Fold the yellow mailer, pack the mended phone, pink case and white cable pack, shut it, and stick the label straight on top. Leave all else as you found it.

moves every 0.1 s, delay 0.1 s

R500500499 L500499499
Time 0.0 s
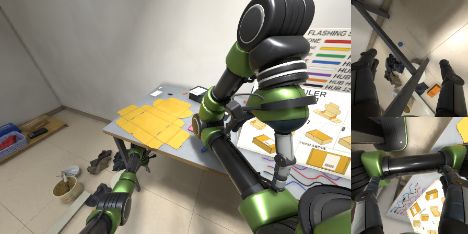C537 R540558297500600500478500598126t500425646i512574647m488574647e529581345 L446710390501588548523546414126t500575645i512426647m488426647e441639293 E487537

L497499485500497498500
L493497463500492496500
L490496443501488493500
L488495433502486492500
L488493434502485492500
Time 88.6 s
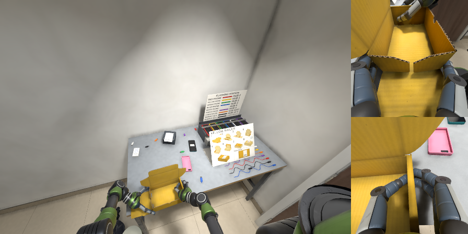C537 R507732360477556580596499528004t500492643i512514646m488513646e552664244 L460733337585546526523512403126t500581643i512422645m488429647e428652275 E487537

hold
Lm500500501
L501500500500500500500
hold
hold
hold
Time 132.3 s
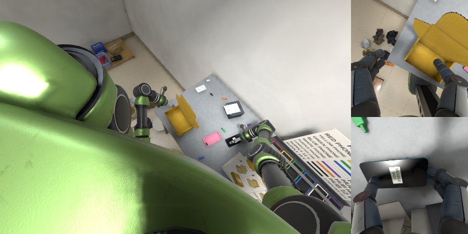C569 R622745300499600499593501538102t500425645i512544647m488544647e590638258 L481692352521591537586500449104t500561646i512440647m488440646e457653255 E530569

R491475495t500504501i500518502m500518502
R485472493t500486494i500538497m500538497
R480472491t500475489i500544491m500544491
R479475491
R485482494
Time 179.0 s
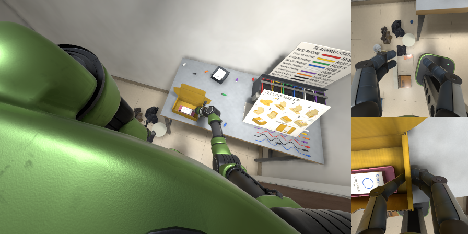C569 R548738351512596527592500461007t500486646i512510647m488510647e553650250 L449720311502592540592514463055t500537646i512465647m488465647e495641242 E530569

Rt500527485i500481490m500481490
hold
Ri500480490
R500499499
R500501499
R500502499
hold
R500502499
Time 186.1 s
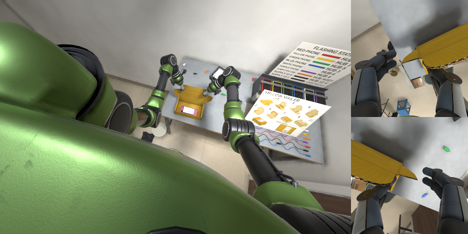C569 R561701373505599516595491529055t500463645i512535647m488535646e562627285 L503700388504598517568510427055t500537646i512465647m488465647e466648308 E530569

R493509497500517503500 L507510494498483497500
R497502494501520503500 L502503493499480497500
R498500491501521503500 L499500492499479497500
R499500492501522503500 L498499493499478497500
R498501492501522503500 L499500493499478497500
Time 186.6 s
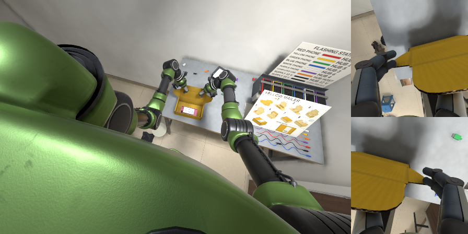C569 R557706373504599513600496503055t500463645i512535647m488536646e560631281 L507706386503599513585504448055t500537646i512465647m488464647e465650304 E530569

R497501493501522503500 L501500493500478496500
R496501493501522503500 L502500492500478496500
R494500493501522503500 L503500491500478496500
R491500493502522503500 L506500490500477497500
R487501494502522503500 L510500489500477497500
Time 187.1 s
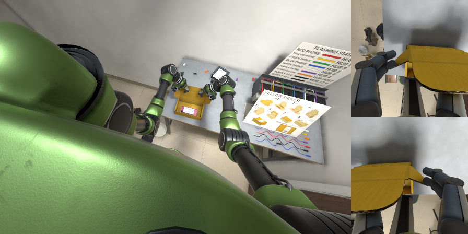C569 R556706371504599513597500474054t500464645i512535647m488536646e559637274 L507706383504599513597500474054t500535645i512465647m488463647e463652297 E530569

R483501496502522503500m500499501 L514500488500478497500m500502500
R478501499501518503500 L519500487499482497500t500503500
R475501501501514502500m500497500 L523500488499486498500
R480500502t500498501 L519500491t500503500m500504499
R490500500m500495500 L510500496
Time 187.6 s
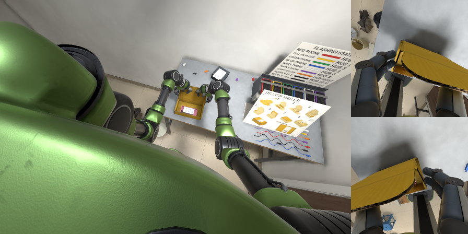C569 R548707370503599513585504448056t500464645i512535647m488539647e555642268 L513706379503599513600496503055t500536645i512465647m488462647e462654290 E530569

R504497497500496500500t500499500m500495500 L496497500501504500500
R513493494500490499500m500495500 L487493502501510501500
R520486492502487497500m500495499 L480487502503512501500m500503500
R521480490504489496500 L477480501506511501500t500499500
R519471487508493496500t500501500 L478471498510507499500t500499500m500503500
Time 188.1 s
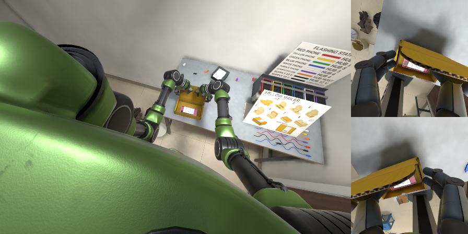C569 R549705369504599514588504453056t500463646i512536647m488535647e556642266 L511705379504599514600496497056t500538645i512464647m488464646e462654290 E530569

R515466486512495496500t500504500i500496500 L478465496512504498500
R513472489511491498500t500511500i500489500m500501500 L468471497512501499500m500499500
R511483493508485499500t500508498i500494499m500494499 L456481500511500501500m500498500
R510492498505480499500t500502500i500498500m500497500 L446490504510499503500
R510496500504478499500t500503500i500496500m500496500 L446494506509499503500
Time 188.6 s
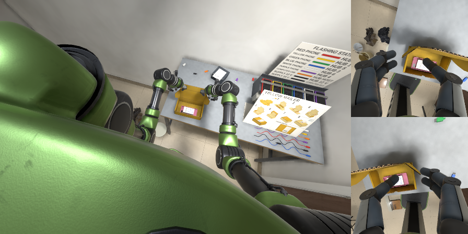C569 R556694366505596528594505466043t500470645i512529647m488532646e557647258 L499693379507595529599496490054t500537645i512464647m488466646e458655282 E530569

R510497500504478499500t500503501m500496501 L462496504506499503500
R510497498504478500500 L480498501
R509496498504477500500t500508498i500494499m500494499
R510496498504477500500t500518494i500486496m500486496
R510496498504477500500t500499500i500501500m500499500
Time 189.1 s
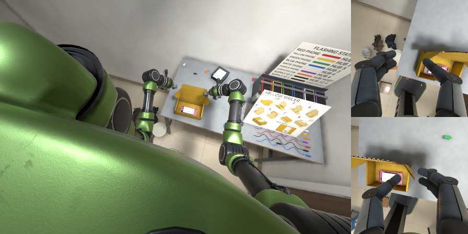C569 R561692365495594535600505502030t500477645i512523646m488525646e562644262 L484692381503593537600500491055t500537645i512464647m488465646e457655277 E530569

R510497498504477500500i500504501
R509497499504477499500
R509497499504478499500
R508496499504478499500
R507496499504478499500
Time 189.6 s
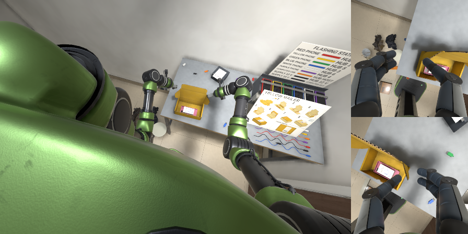C569 R564692365484592537595503532033t500474645i512524646m488524646e565641267 L484692381503593537600500491055t500537645i512464647m488465646e456655277 E530569

R505496500504478497500
R503496501504480495500
R501497501504482490500
R499497501504484486500
R498498501504485483500
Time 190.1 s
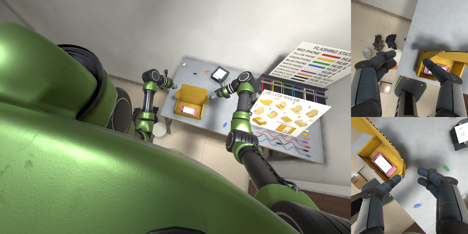C569 R566690366478591537580495560033t500474645i512525646m488524646e567637273 L484692381503593537600500491055t500537645i512464647m488465646e456655277 E530569

R497497502504485483500
R496497502504486482500
R496497502504486482500
R495498502505486482500
R495498502505486483500
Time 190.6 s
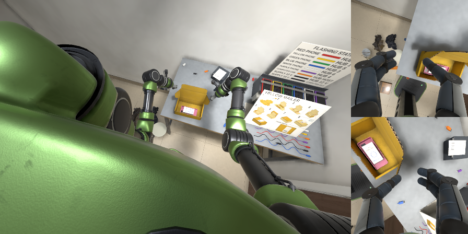C569 R565690367493592539561473574033t500474645i512525646m488525646e563637274 L484692381503593537600500491055t500537645i512464647m488465646e457655277 E530569

R495498502505485483500
R495498503504485483500
R495498503504486482500
R495498502504487483500
R497498500503491488500
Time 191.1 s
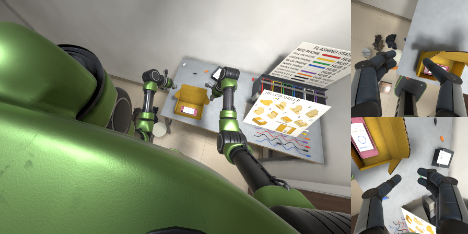C569 R563689369509589546531454583033t500474645i512525646m488525646e556639272 L484692381503593537600500491055t500537645i512464647m488465646e457655277 E530569

R499498499502495494500
R500499499
hold
hold
hold
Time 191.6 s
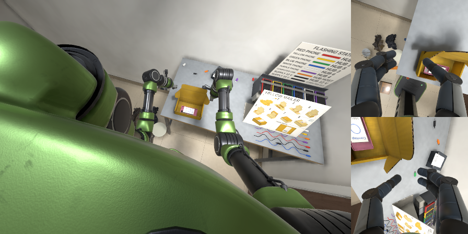C569 R563689370513587548522450584033t500474645i512525646m488525646e555639271 L484692381503593537600500491055t500537645i512464647m488465646e457655277 E530569

hold
hold
R500499497 L500498498
hold
R500499497
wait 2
R485500506
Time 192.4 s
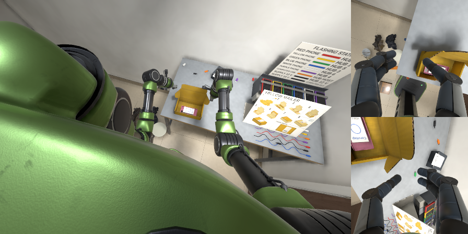C569 R562689369513587548523450584033t500474645i512525646m488525646e554640271 L484692381503593537600500491055t500537645i512464647m488465646e457655277 E530569

R469502513
R455502517
R450502516
R449501515
R452500512 L500499498
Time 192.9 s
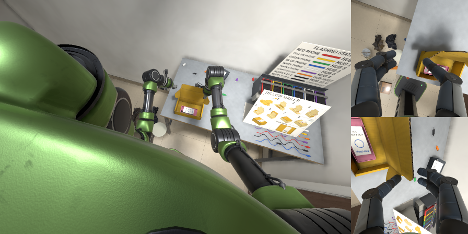C569 R550690375513587548523450584033t500474645i512525646m488525646e550636276 L484692381503593537600500491055t500537645i512464647m488465646e457655277 E530569

R467500507
hold
hold
R500499499t500504500i500496500m500496500
Ri500495500m500495500
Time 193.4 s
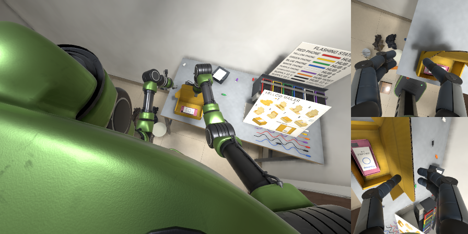C569 R537690378513587548523450584033t500474645i512525646m488525646e545632280 L485692381503593537600500491055t500537645i512464647m488465646e457655277 E530569

Rt500504500
Rt500504500i500495500m500495500
Rt500504500i500495500m500495500
Rt500504500i500495500m500495500
Rt500504500i500495500m500495500
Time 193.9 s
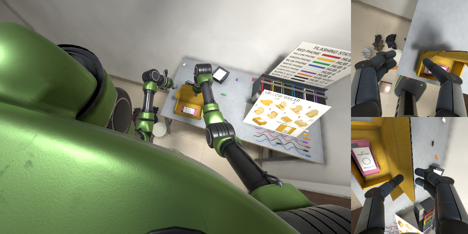C569 R537690378513587548523450584021t500480645i512518646m488518647e544632280 L484692381503593537600500491055t500537645i512464647m488465646e457655277 E530569

Rt500504500i500495500m500495500
Rt500504500i500495500m500495500
Rt500504500i500495500m500495500
Rt500504500i500495500m500495500
Rt500504500i500495500m500495500
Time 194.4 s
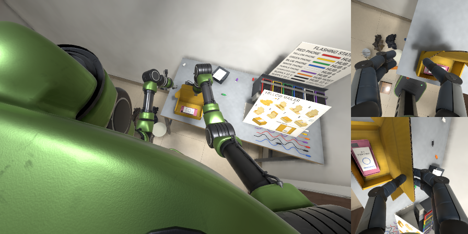C569 R537690378513587548523450584009t500485645i512511647m488511647e544632280 L484692381503593537600500491055t500537645i512464647m488465646e457655277 E530569

Rt500504500i500495500m500495500
Rt500500501i500498500m500498500
Rt500509496i500493497m500493497
Rt500518490i500486492m500486492
Rt500525485i500481489m500481489
Rt500523487i500482490
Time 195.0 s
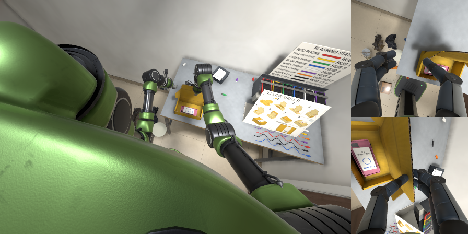C569 R537690378513587548523450584000t500490644i512506646m488506646e544632280 L484692381503593537600500491055t500537645i512464647m488465646e457655277 E530569

Ri500482491m500482491
hold
hold
Rm500481490
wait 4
R501498498
hold
hold
hold
R500501496506501498500
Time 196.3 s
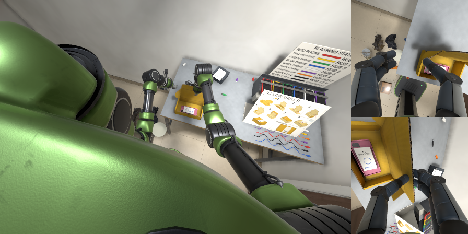C569 R537690378513587548523450584000t500491644i512506646m488506646e544632280 L484692381503593537600500491055t500537645i512464647m488465646e457655277 E530569

R499503493513501496500
R497505489518500495500
R497504488521500494500 L501499498501500500500
R497505487522500494500
R498506488523500494500t500520489i500481490
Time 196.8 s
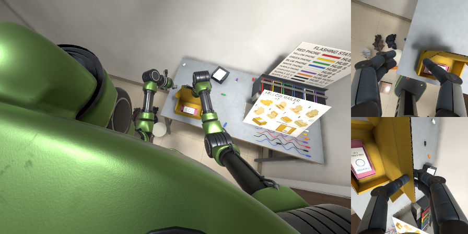C569 R537691376517577562520436574000t500492643i512507646m488506646e544640269 L484692381503593537600500491055t500537645i512464647m488465646e457655277 E530569

R498507489523500494500
R498508490523500493500 L500499500
R498510489524500493500
R498511489524500493500t500519490i500479489m500478488
R498513489524500494500
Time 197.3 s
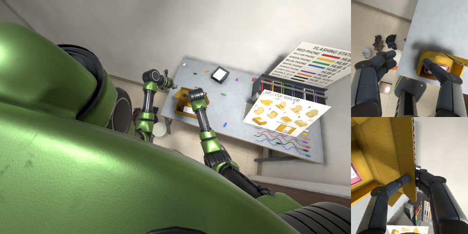C569 R536692373523550583513414549000t500492643i512508646m488508647e545649251 L485692381503593537600500491055t500537645i512464647m488465646e457655277 E530569

R499515489523500494500
R499519488522499494500
R499523489521499494500t500517492i500478488
R499527490518500494500
R500530492514500496500
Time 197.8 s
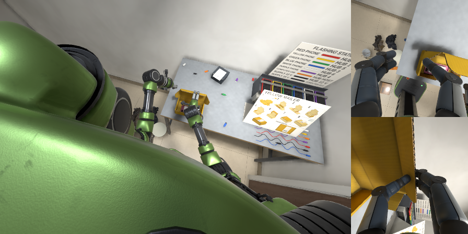C569 R535697370526515595504401514000t500494642i512508646m488508647e546653238 L485692381503593537600500491055t500537645i512464647m488465646e457655278 E530569

R501530497509500498500
R501528500505499499500
R502521501
R501512499499500500500t500515492i500485492m500484492
R501499496495500501500t500506497i500494498m500494498
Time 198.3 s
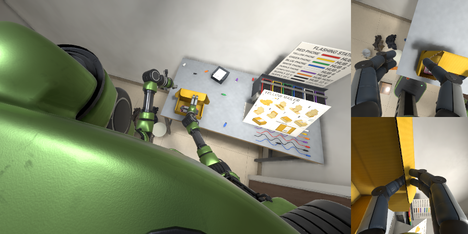C569 R534705370526502597501400501000t500491645i512507646m488507646e545653241 L485692381503593537600500491055t500537645i512464647m488465646e457655278 E530569

R500488493491501502500t500501499i500501500m500501500
R500480492486500503500t500499499i500502500m500502500
R499478491483500504500t500498499i500503500m500503500
R497478486483500505500t500496500i500503500m500504500
R495479481485500505500t500487501i500513500m500514500
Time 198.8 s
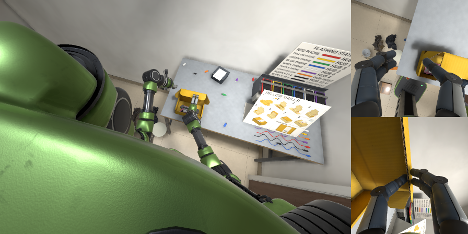C569 R534700367526518595504402517004t500489644i512510646m488510646e547654236 L485692381503593537600500491055t500537645i512464647m488465646e457655277 E530569

R493480476488499504500i500514500
R494481475490500504500t500496500i500505500m500504500 L500499498
R499486481491501509500t500493500i500507500m500507500
R506489488491503514500t500486500i500513500m500513500
R511491494491505519500t500484500i500515500m500515500
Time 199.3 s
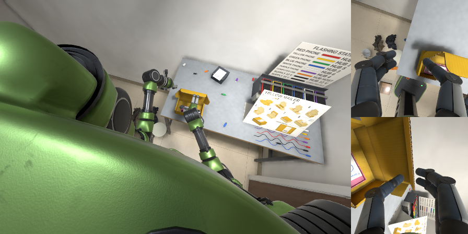C569 R532693359524535591511406533024t500479645i512521646m488520646e548654232 L485692381503593537600500491055t500537645i512464647m488465646e457655277 E530569

R513492496491505521500t500489500
R513493497492505521500i500505500
R513493497492505521500
R513492496492505521500
R513492496492505521500
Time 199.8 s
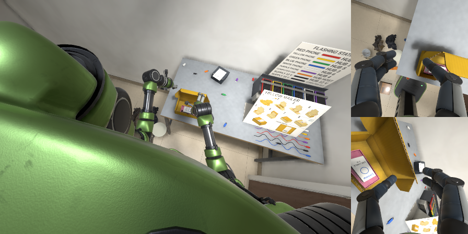C569 R537690357517554583543421543054t500464645i512535646m488535646e550654233 L484692381503593537600500491055t500537645i512464647m488465646e457655277 E530569

R513492496492505521500
R514493496492505521500
R514493496491505522500
R514493496491505522500
R513493497492505521500
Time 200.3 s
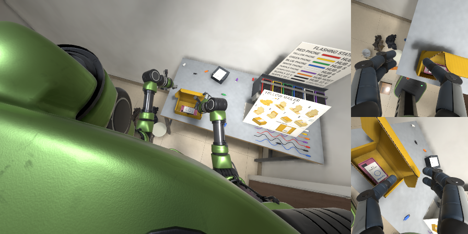C569 R543688355503567574568444547054t500464645i512535646m488535646e552654237 L484692381503593537600500491055t500537645i512464647m488465646e457655277 E530569

R513494496492505521500
R513494496492504521500
R514493497492504521500
R513494498492505521500
R512495499491505521500
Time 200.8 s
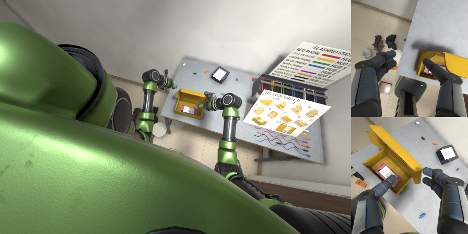C569 R548686354487573567583471547054t500464645i512535646m488535646e555653241 L484692381503593537600500491055t500537645i512464647m488465646e457655277 E530569

R511496500491505521500
R510496502492505520500
R510497504492509517500
R509498505492513512500
R507499508492517507500
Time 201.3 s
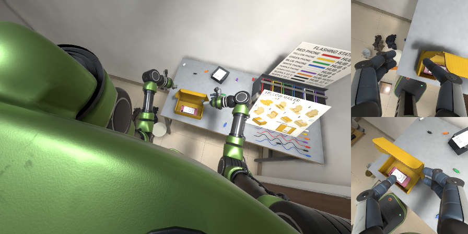C569 R552684355470575559591503542054t500464645i512535646m488535646e560651246 L484692381503593537600500491055t500537645i512464647m488465646e456655277 E530569

R506500510492520504500 L503499499500500499500
R504501513492521502500 L520497504499499496500
R503502515492522502500 L539496510499497493500
R502503517492522501500 L554495515498496491500
R502504518492522502500 L558497515497496491500
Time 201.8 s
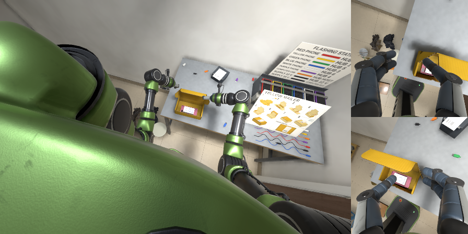C569 R555685360481580556598514513054t500464645i512535646m488535646e560651248 L490691383506593537600497492055t500537645i512464647m488465646e457655279 E530569

R502504518492522501500 L547506512493497494500
R502503518492522501500 L531516508490498497500
R501502518492522501500 L515516503491499499500
R501503518492522502500 L506509500
R501504516492522502500
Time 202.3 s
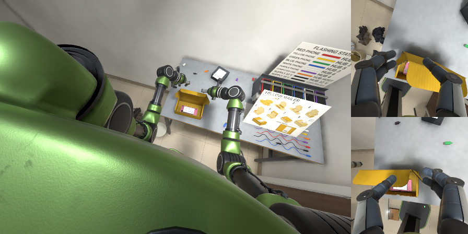C569 R556687368498588548596516476054t500464645i512535646m488535646e558649253 L508695387511596527599489498055t500537645i512464647m488465646e461654290 E530569

R501507515491520501500
R502517511487515502500
R502525509485508503500
R502522505488503503500
R501512502493501502500
